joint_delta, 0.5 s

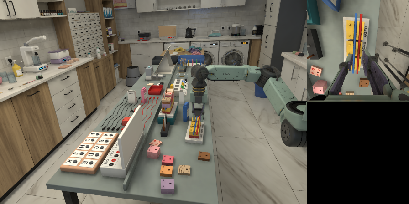R joints 58 108 -76 108 -69 97 114, 674 -2 109, 1 0 -100, -87 -49 -1, 26. Torso joints 619. Base. Camera 171 870 631, 63 -67 -39, -74 -66 -6

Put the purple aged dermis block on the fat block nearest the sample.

R389482523529496517281536 B500500500
